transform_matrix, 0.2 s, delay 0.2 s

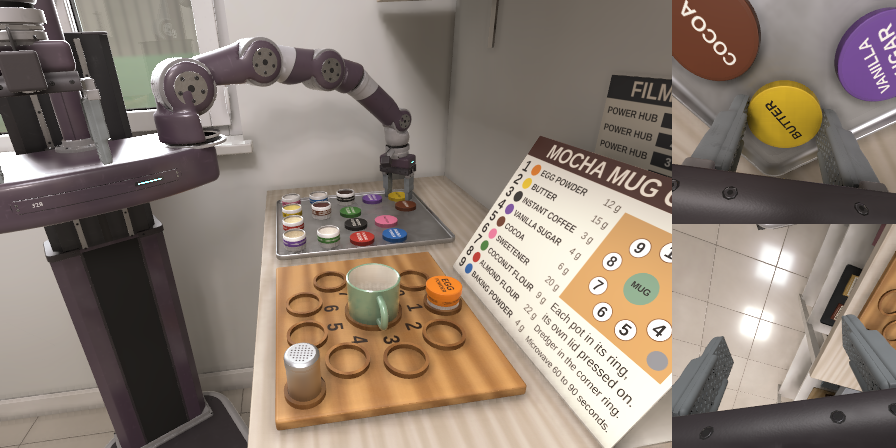R 344 -59 330, 0 0 -100, 0 100 0, 94. L 97 753 17, -1 7 -100, -97 -24 0, 58. Base. Camera 893 -67 436, -74 54 -41, 61 79 -5
right matrix: -1.000 0.000 -0.001 0.344 0.000 1.000 -0.002 -0.059 0.001 -0.002 -1.000 0.330; gripper: 0.094
left matrix: 0.243 -0.970 -0.014 0.097 -0.967 -0.243 0.073 0.753 -0.074 -0.005 -0.997 0.017; gripper: 0.058
base: 0.000 0.000 0.000

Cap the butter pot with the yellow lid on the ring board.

right matrix: -1.000 0.000 -0.001 0.344 0.000 1.000 -0.001 -0.059 0.001 -0.001 -1.000 0.330
left matrix: 0.226 -0.974 -0.013 0.091 -0.971 -0.226 0.072 0.728 -0.073 -0.004 -0.997 0.052; gripper: 0.048
